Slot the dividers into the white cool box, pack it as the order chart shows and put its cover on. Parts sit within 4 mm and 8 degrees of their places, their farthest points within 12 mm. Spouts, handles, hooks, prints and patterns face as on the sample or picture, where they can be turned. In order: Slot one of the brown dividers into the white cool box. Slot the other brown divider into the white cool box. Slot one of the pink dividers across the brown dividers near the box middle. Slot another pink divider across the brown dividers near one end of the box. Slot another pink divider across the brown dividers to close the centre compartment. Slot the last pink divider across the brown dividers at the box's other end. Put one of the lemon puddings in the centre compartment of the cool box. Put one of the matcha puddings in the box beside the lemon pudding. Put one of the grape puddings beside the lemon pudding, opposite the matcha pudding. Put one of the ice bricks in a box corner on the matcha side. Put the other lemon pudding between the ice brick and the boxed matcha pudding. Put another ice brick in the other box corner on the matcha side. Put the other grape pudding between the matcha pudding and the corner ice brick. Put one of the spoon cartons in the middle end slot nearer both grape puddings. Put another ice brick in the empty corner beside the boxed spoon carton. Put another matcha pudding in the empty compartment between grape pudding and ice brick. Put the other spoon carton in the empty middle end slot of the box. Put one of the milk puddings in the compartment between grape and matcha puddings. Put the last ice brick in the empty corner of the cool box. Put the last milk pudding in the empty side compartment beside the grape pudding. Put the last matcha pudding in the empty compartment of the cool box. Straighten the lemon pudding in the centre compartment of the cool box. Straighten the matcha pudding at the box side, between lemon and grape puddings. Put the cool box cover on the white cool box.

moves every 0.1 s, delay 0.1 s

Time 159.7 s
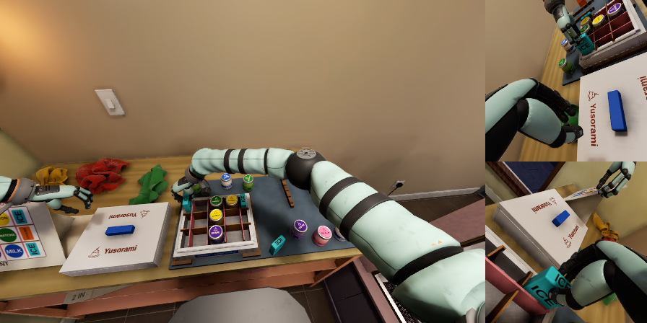C543 R449634334499600500401499489015t514524604i519551606m504552605e538571312 L378616313500600500426500433015t513475604i518447606m503446605e370540236

R501513499
R501510499
R501506499
R501504498
R501502498
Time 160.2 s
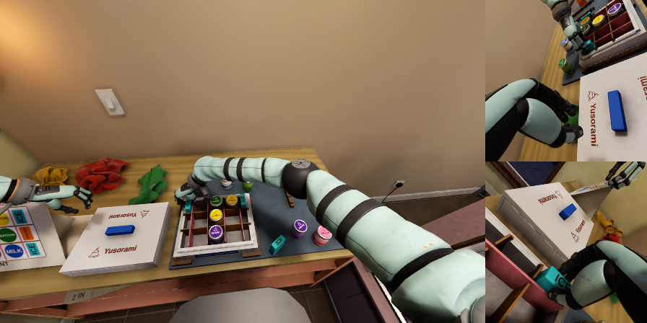C543 R449642334499600500401499489015t514524604i519551606m504552605e537577310 L378616313500600500426500433015t513475604i518447606m503446605e370540236

R501500499
hold
hold
Rt502513497i499491497m500496498
R501498499t501504499i499497499m500498499
Rt500499500i500501500m500501500
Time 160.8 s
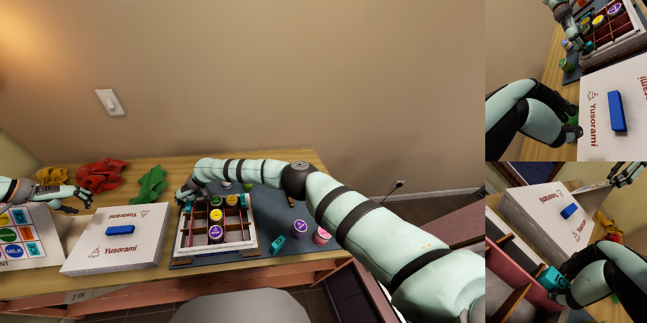C543 R449643334499600500401499489016t514523605i519551606m504552605e536578310 L378616314500600500426500433015t513475604i518447606m503446605e370540236

Rt500499500m500502500
R502497499t500499500i500502500m500502500
R502495499t500498500i500502500m500503500
R502489499t500495500i500507500m500506500e501492505
R504482498500501500500t499490500i500512500m500511500
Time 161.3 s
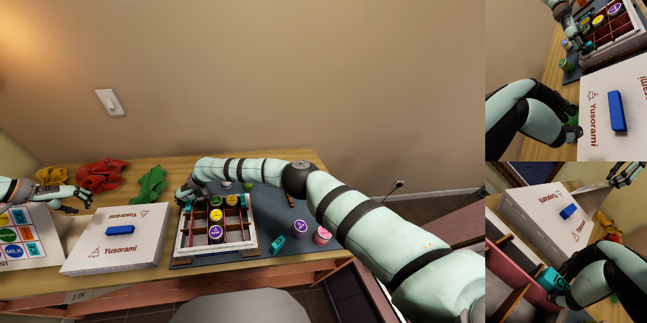C543 R449642334499600501401499489021t514521605i518554606m504555605e537577310 L378616313500600500426500433015t513475604i518447606m503446605e370540236

R519479495500503500500t499486500i500516500m500515500
R535480493500505500500t499486500i499515500m500515500
R547489491499506499500t500492500
R553496489499507500500i499504499e547478507
R554499488499507500500i500501499
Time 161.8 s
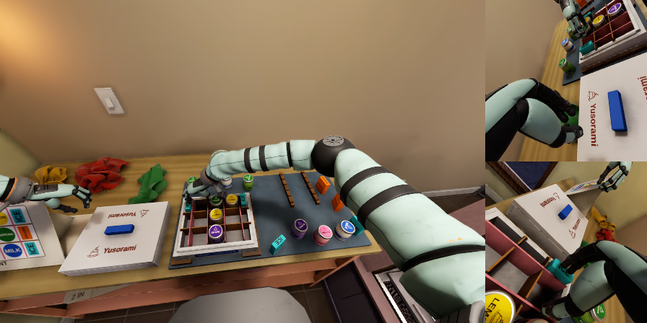C544 R465633331499600501400499498056t513505605i518573606m504573605e553565316 L379615313500600500426500433015t513475604i518447606m503446605e370539235

R554499488499507499500
R554500489499508499500
R554500489499508500500
R555500488499508500500
R555500488499508499500
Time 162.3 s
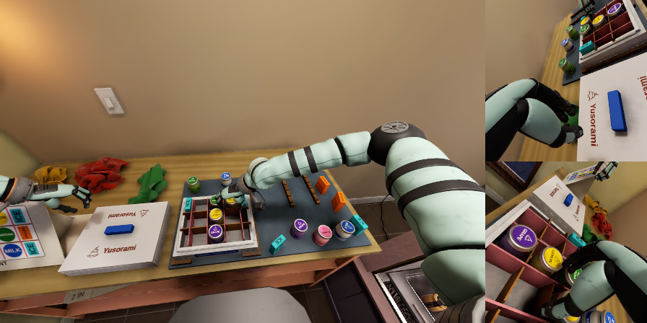C544 R494633325498600501401498513056t513505605i518574605m504574605e579555315 L378615313500600500426500433015t513475604i518447606m503446605e370540235

R554499489500507499500
R554500489500507499500
R554500489499508499500
R554500489499508499500
R554500489500508499500
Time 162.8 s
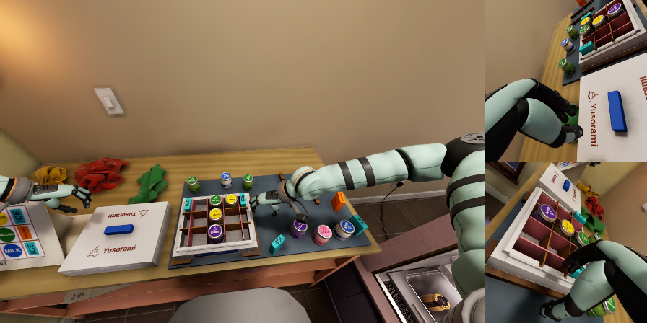C544 R523633320499600500404499528056t513505605i518574605m504574605e606553302 L378615313500600500426500433015t513475604i518447606m503446605e369540235

R553500489500507500500
R550500490499507500500
R545500491499507499500
R533500494500505499500
R521499496500503499500
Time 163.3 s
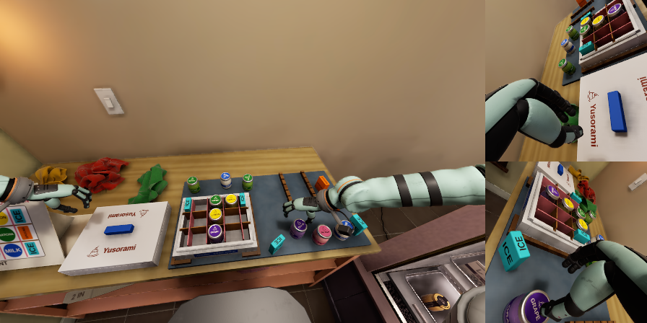C544 R550633316499600500409499540056t513505605i518574605m504574605e623546282 L378615313500600500426500433015t513475604i518447606m503446605e369540236

R511499497
hold
hold
hold
hold
hold
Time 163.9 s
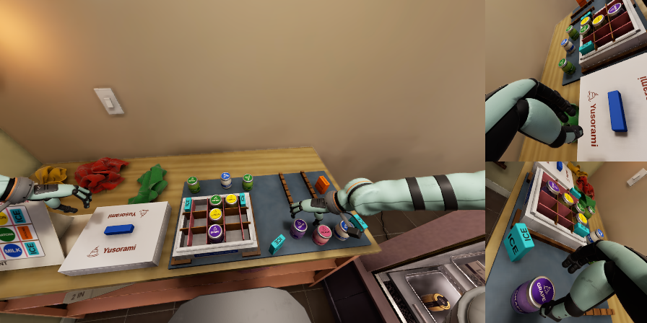C544 R554633315500600500409500542056t513505605i518574605m504574605e625545278 L378615313500600500426500433015t513475604i518447606m503446605e369540235

R500499499
R499499499
hold
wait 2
R501504499
R501509499
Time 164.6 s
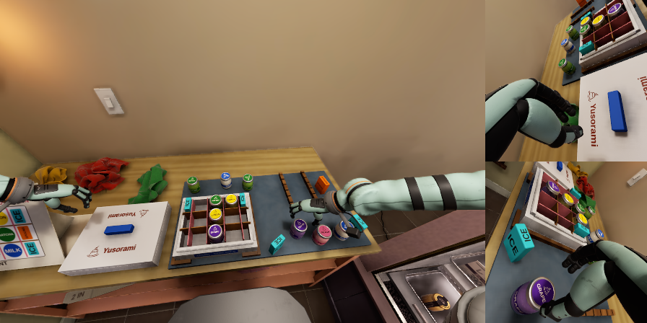C544 R553633315500600500409500542056t513505605i518574605m504574605e625545278 L378615313500600500426500433015t513475604i518447606m503446605e369540235

R501514500500500501500
R500518500
R500517499
R501513499
R501509499
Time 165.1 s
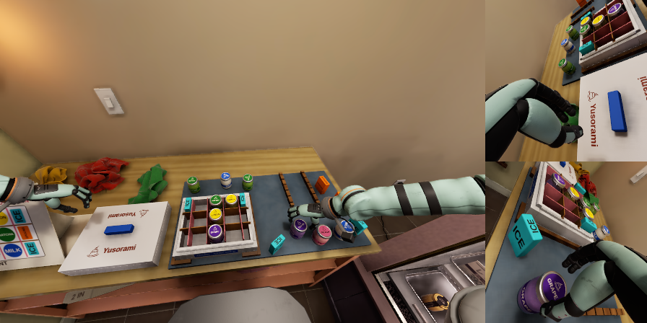C544 R553643315499600500409499542056t513505605i518574605m504574605e624552281 L378615313500600500426500433015t513475604i518447606m503446605e369540235

R501506499
R500503499
hold
hold
hold
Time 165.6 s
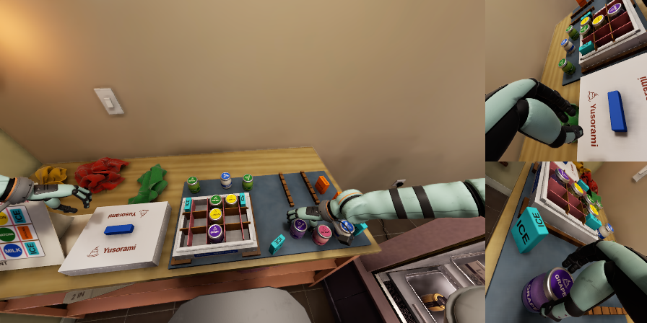C544 R553645315499600500409499542056t513505605i518574605m504574605e624554282 L378615313500600500426500433015t513475604i518447606m503446605e369540235

Rt500503500i500494500m499495500
hold
Rt500503500i500494500m500495500
Rt500503500i500495500m500495500
Rt500503500i500495500m500495500
Rt500503500i499500500m500495500
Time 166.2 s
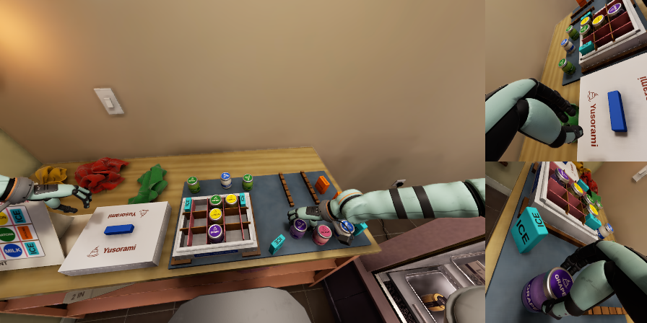C544 R553645315499600500409499542046t513508605i518566605m503567606e624554281 L378615313500600500426500433015t513475604i518447606m503446605e369540235

Rt500498500i500501500m500495500
Rt500503500i500497500m500499500
Rt500513499i500491499m500496499
Rt501522497i500486498m500494498
R501495499t501522496i500486497m500493498
R501488499t501524496i499485497m500491498
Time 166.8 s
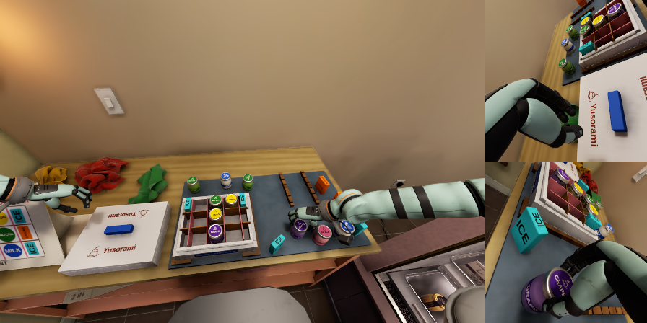C544 R553645315499600500409499542042t513510605i518565605m503565605e624554281 L378615313500600500426500433015t513475604i518447606m503446605e369540235

R499477499i499484497e500481498 Le500500500
R496465499e500474495
R490458501500502500500e500476494
R481455503500503500500e496483499
R470458505500504500500e492488509
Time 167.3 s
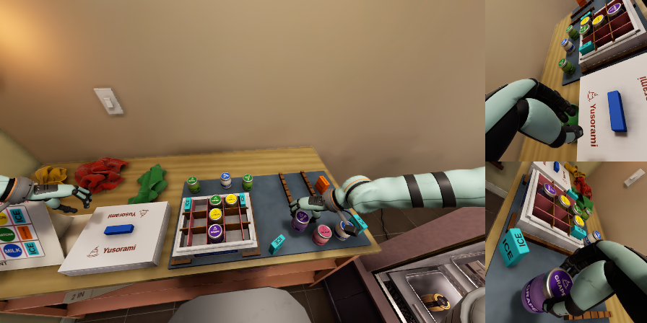C544 R550629316499600500410499544042t513510605i518564605m503564605e625544279 L378615313500600500426500433015t513475604i518447606m503446605e369540235

R461467507500506500500e485495522
R455476510500507500500e479501532
R451484511500507500500e470507539
R449490511501508501500e464510541
R449495510501508501500e460510539
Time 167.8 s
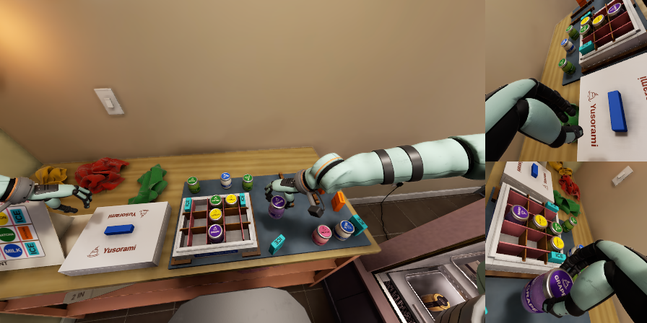C544 R527615321500600500416501554042t513510605i518564605m503564605e615542292 L378616313500600500426500433015t513475604i518447606m503446605e369540235

R449497510500508501500e454510537
R450499510500508501500e452511533 Le501497502
R450498510501508501500e451509527
R449497510501508501500e446506523
R449500510500508501500
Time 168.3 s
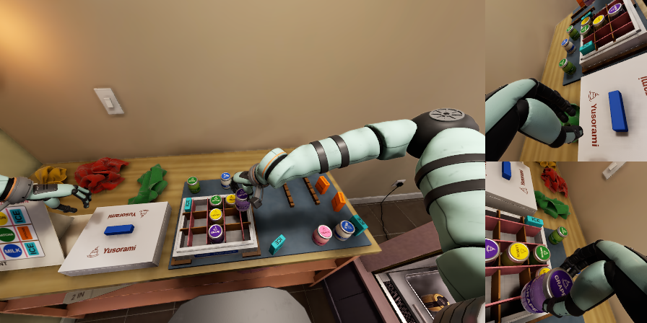C544 R495615327500600500426500567042t513510605i518564605m503564605e583547313 L378615313500600500426500433015t513475604i518447606m503446605e370539235

R449499511500508500500
R450498511501508500500
R450499510501508501500
R455505509501508501500
R463516508501506501500
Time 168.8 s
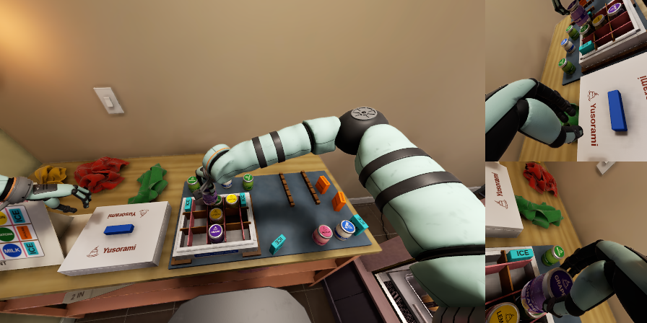C544 R470615333500600500436500577042t513510605i518564605m503564606e560549317 L378615313500600500426500433015t513475604i518447606m503446605e370539235

R475521506501504501500
R490520503
R500514501
hold
hold
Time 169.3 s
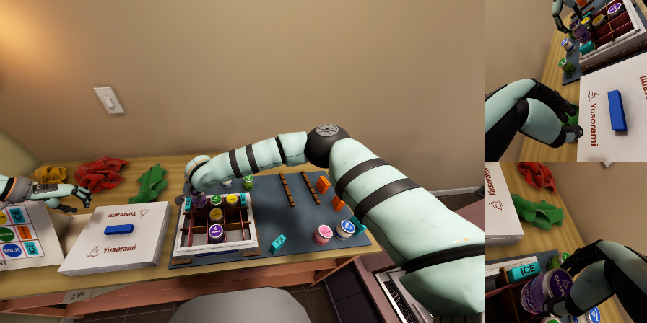C544 R460625335499600500440499580042t513510605i518564605m503564606e546557316 L379615313500600500426500433015t513475604i518447606m503446605e370538235

R501498499
hold
R501500499
R501503500t502523496m501491498
R501506500499501500500
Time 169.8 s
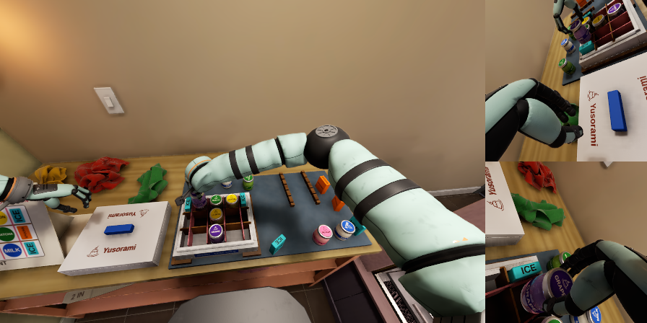C544 R460625335499600501440499580042t513510605i518564605m503564606e546558316 L378615313500600500426500433015t513475604i518447606m503446605e370539235

R501508499
R501511498
R501513498e496508498
R502515499e496509498
R502516499e497512497
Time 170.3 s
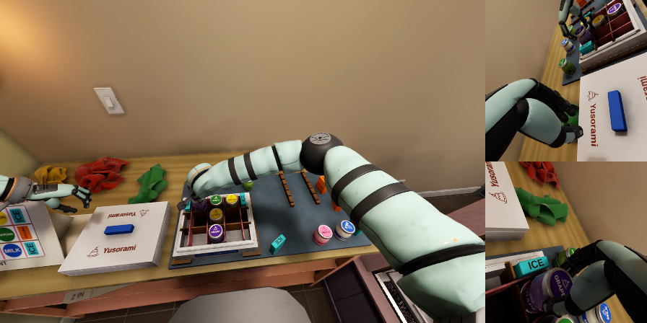C544 R460633335500600500441500581042t513510605i518564605m503564606e545562315 L378615313500600500426500433015t513475604i518447606m503446605e370539235

R501515499e497512497
R501511499e497509498
R502508499
R501504499
R501502499
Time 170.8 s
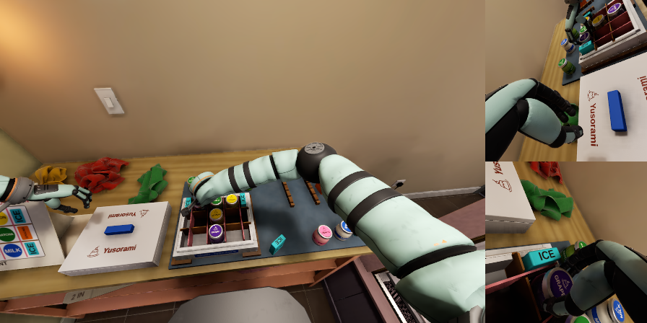C544 R460640335500600500441500581042t513510605i518564605m503564606e544568314 L378616313500600500426500433015t513475604i518447606m503446605e370539235

R501501499
hold
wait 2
Rt501512499i499492499m501496499
Rt500501500i500500501m500499500
Rt500499500i500501500m500501500
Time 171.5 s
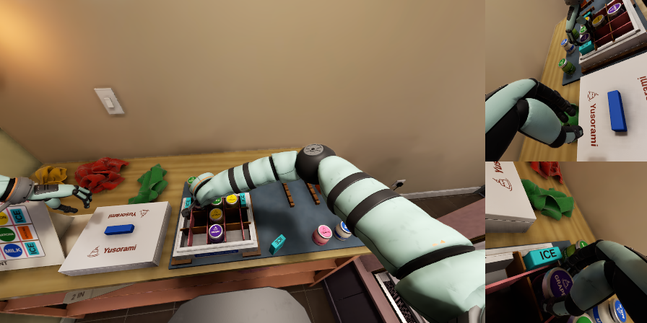C544 R460641335499600500441500581044t513508605i518565606m503565606e544569314 L378616313500600500426500433015t513475604i518447606m503446605e370539236

R501499498t500499500i500501500m500502500
R501498498t500499500i500502499m500502500
R501496499t500498500i500503500m500503500
R502489499t500493500i500509500m500509500
R504481499500501500500t500495500i500507500m500507500
R517476503500506500500t499498500
R531476507500512500500t499502500
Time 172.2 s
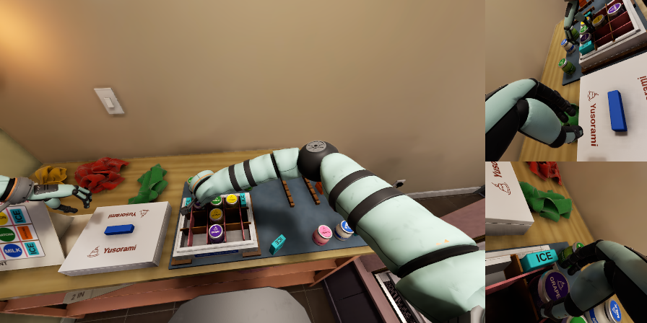C544 R461637335499600500441500581058t513503605i518573606m503573606e545566315 L378616313500600500426500433015t513475604i518447606m503446605e370539235

R543485509500517500500e527484505
R550493511500521500500
R553498512500522499500
R554499511500522499500
R553499511500522499500
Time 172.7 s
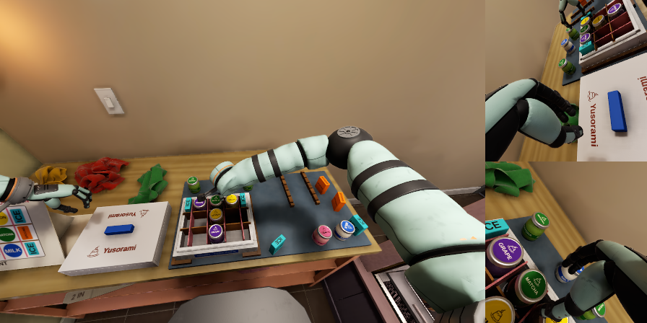C544 R483631341499600500470500595057t512504605i518574605m503574606e561559317 L378615313500600500426500433015t513475604i518447606m503446605e370539236

R553499512500522499500e528493497
R554499512500522500500e527492496
R554499511500522500500
R554500511500522499500
R553500511500522499500
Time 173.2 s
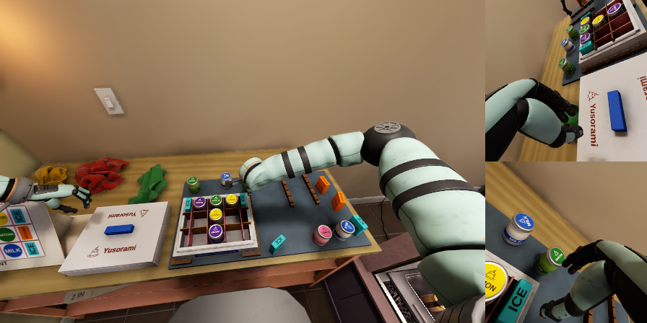C544 R512630348499600501511500599057t512504605i518574605m503574606e578555315 L378616313500600500426500433015t513475604i518447606m503446605e370539236

R553499512500522499500
R553498512500522500500
R553499511500522500500e521493491
R553499511500522499500
R553499512500522499500
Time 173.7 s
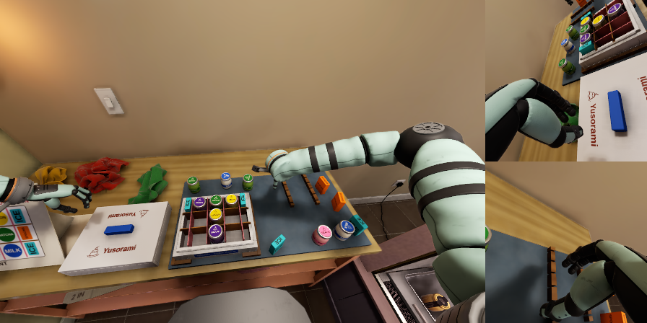C544 R540631355499600501551500586057t512504605i518574605m503574606e591553310 L378615313500600500426500433015t513475604i518447606m503446605e370539236

R553499512500522500500
R552498511500521500500
R552498511500521499500
R552499511500521499500
R551499511500521500500
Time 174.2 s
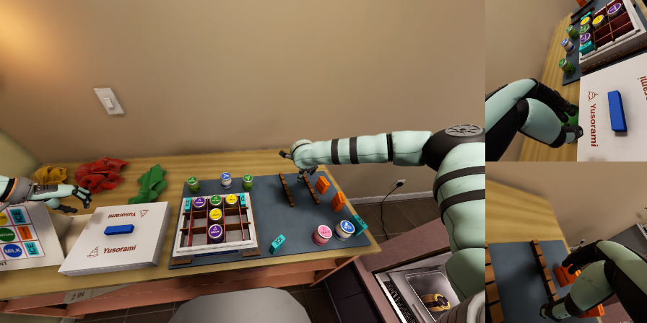C544 R569631362500600500581500558057t512504605i518574605m503574606e601551305 L378615313500600500426500433015t513475604i518447606m503446605e369539236

R548499510500520500500
R542500509500518499500
R530504506501512499500
R517508503501506499500
R507505501500503500500
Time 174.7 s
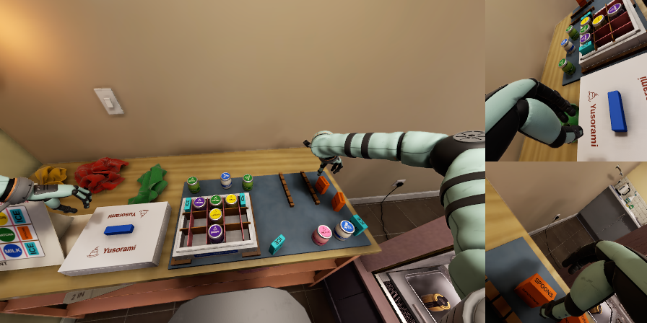C544 R592632367500600500596500528057t512504605i518574605m503574606e603553303 L378615313500600500426500433015t513475604i518447606m503446605e369539235

R502501499500501500500
hold
hold
R500500499i499497500m501497500
R500502499t500506500i499492500m501492500
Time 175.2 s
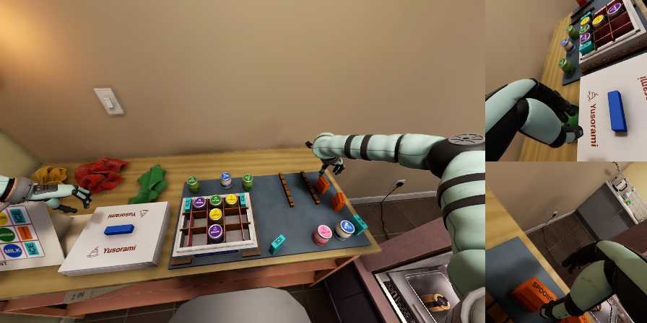C544 R594634368500600500597500525057t512504605i518574605m503574606e603555304 L378615313500600500426500433015t513475604i518447606m503446605e369539235

R500503499t500509500i500489500m500489500
R500503499t500509500i500495500m500495500
R500503498t500507500i500495500m500496500
R501504498t500503499i500495499m500496499
R501511498t500499500i500498500m500498500e495504503
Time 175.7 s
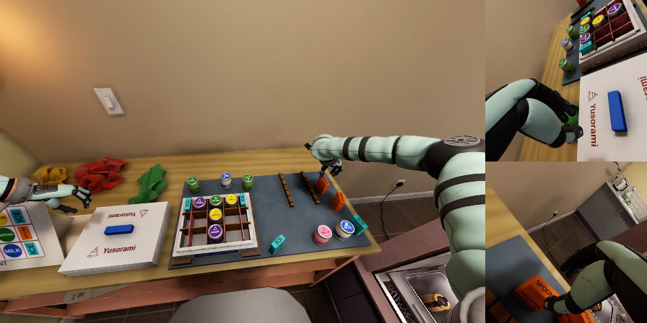C544 R594636368500600500597500525039t513513605i518565605m504565606e603556304 L378615313500600500426500433015t513475604i518447606m503446605e369539235

R500518498500499500500t500502499i500499500m500499499
R500517499t500501500i500501500m500501500
R501514499t500502500
R500510499
R500506499
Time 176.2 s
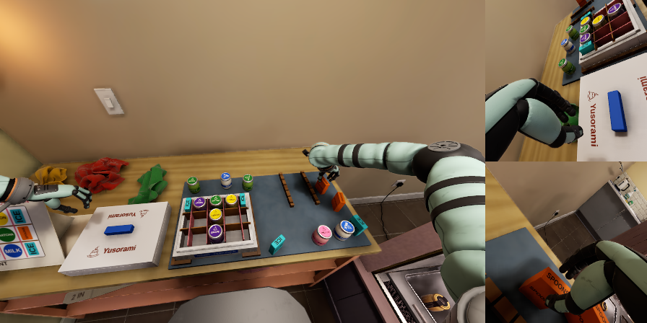C544 R594644367500600500597500526035t513515604i518562605m504563605e600560305 L378616313500600500426500433015t513475604i518447606m503446605e369539236

R501502498
R501500498
hold
hold
Rt500503500i500498500m500497500
Rt500505500i500496500m500495500
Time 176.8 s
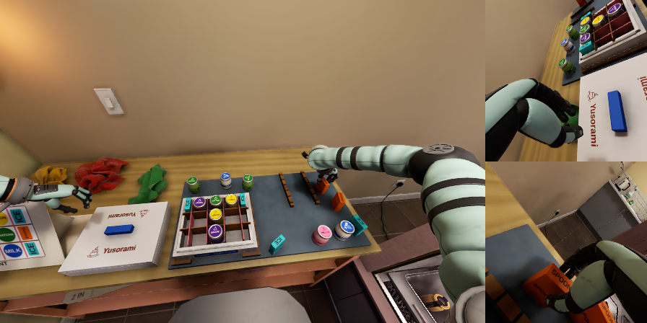C544 R594646367500600500597500526034t513516605i518563605m504563605e600562305 L378616313500600500426500433015t513475604i518447606m503446605e369539236

Rt500505500m500495500
Rt500505500i500496500m500495500
Rt500505500i500496500m500495500
Rt500505500i500496500m500495500
Rt500504500i500496500m500495500
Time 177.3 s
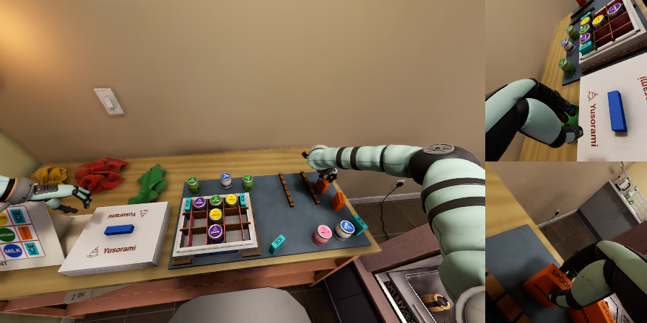C544 R594646367500600500597500526020t513523605i518557605m504555605e600562305 L378616313500600500426500433015t513475604i518447606m503446605e369539236

Rt500501500i500496500m500499500
Ri500500501m500499499
Rt500506498i500499499m500498499
Rt501511497i500496499m500497499
Rt501511497i500495498m500496499
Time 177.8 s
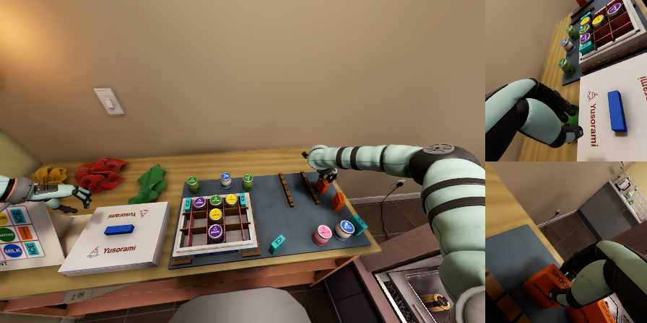C544 R594646367500600500597500526017t513525605i518555605m503554605e600562305 L378616313500600500426500433015t513475604i518447606m503446605e369539236

R500497499
R500491499i500494498m500495498
R501483499
R500472499500499500500t500509498
R496462498500498500500
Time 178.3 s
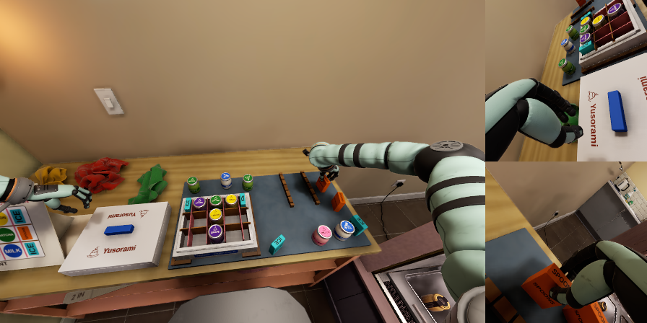C544 R594641367500600500597500526016t513526604i518554605m503553605e601559305 L378616313500600500426500433015t513475604i518447606m503446605e369539235

R490456495500494500500
R484454493500490500500
R476458490500485500500
R468463488499481500500
R462470487499477500500
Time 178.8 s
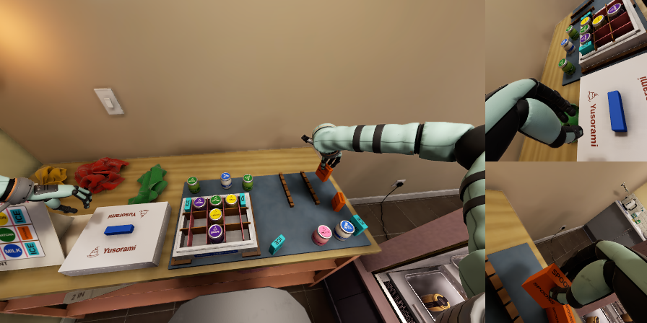C544 R584619364500600501590499544016t513525605i518554605m503553605e607546300 L378616313500600500426500433015t513475604i518447606m503446605e369539236

R457477485500474500500
R454484484500473500500
R453489484499472500500
R453494483499471501500e494497504
R452497483499471501500
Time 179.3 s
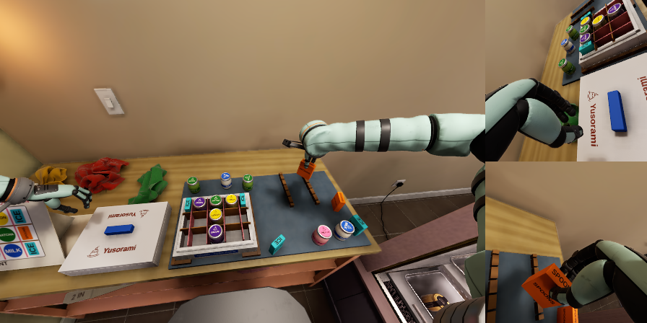C544 R560609356501600501557499582016t513525605i518554605m503553605e607540299 L378616313500600500426500433015t513475604i518447606m503446605e369539236

R452498483500471501500
R452499483500470501500
R452499483500470500500
R452499483500471501500
R451500483499471501500
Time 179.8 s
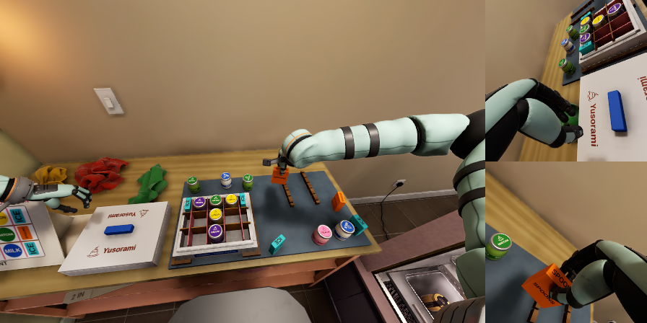C544 R533608347501600501504499600016t513525605i518554605m503553605e602541303 L378615313500600500426500433015t513475604i518447606m503446605e369539236

R451500483499470501500
R452500483500470501500
R452499483500471501500e478504512
R452499483500471501500
R452499483500470501500
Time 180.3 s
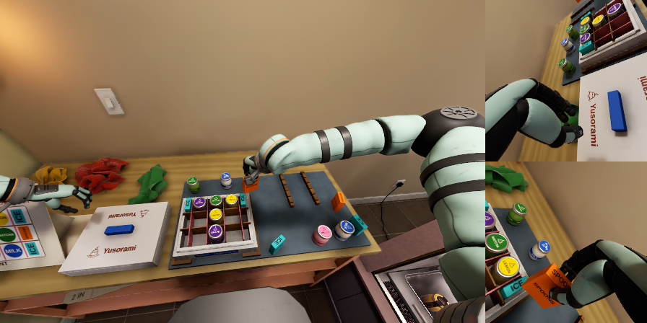C544 R506609338501600501451500587016t513525605i518554605m503553605e591545310 L378616313500600500426500433015t513475604i518447606m503446605e370539236

R452500483499470501500
R452499484499471501500
R452500484500471501500
R452500483500471501500
R451500483500471501500
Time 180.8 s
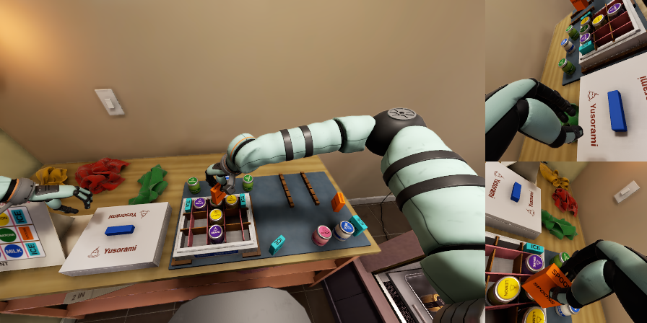C544 R477610328501600500409501542016t513525605i518554605m503553605e570549316 L378616313500600500426500433015t513475604i518447606m503446605e370539236

R452502483500471501500
R454509484500472501500
R458517485500474501500
R468526489500481501500
R480532492500488501500
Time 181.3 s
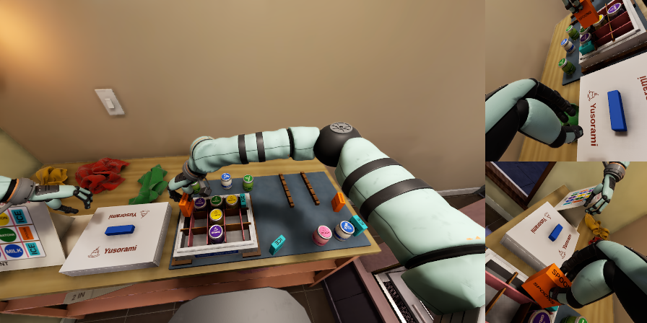C543 R454617320501600500400501495016t513525605i518554605m503553605e549560316 L378616313500600500426500433015t513475604i518447606m503446605e370539236

R491528495500494501500
R498519498500498501500
R501509499
hold
R501499499
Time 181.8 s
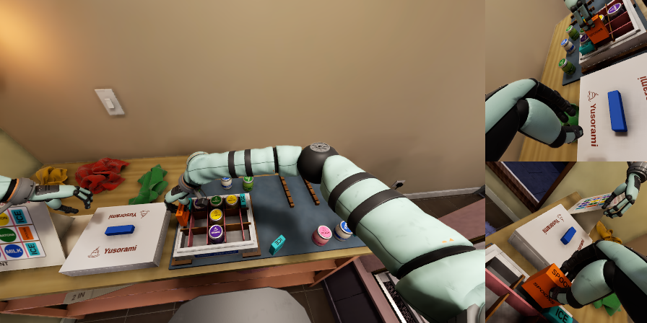C543 R451627319500600500401500489016t513525605i518554605m503553605e545568315 L378616313500600500426500433015t513475604i518447606m503446605e370539236

hold
hold
R502499498501497499500
R503501498502494499500
R502502498501496499500
R501504498
